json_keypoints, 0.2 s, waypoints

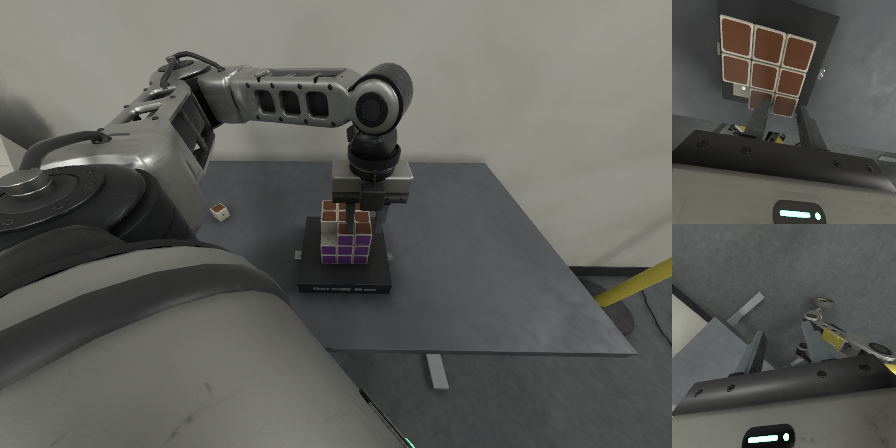R 339 -325 1011, 0 0 -100, -94 -34 0, 51. L 323 218 948, 0 0 -100, 71 -71 0, 38. Base. Head 46 47. Camera 96 57 1246, 48 49 -73, 72 -70 0
{"right": {"points": [339.1, -324.5, 1131.1, 372.4, -312.8, 1011.1, 306.2, -337.0, 1011.1]}, "left": {"points": [323.1, 218.2, 1068.1, 343.9, 197.4, 948.1, 302.7, 238.8, 948.1]}, "base": [0.0, 0.0, 0.000], "head": [0.798, 0.821]}

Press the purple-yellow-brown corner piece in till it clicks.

{"left": {"points": [328.9, 212.4, 1073.1, 349.8, 191.6, 953.2, 308.7, 233.0, 953.1]}, "base": [0.0, -0.1, 0.000]}
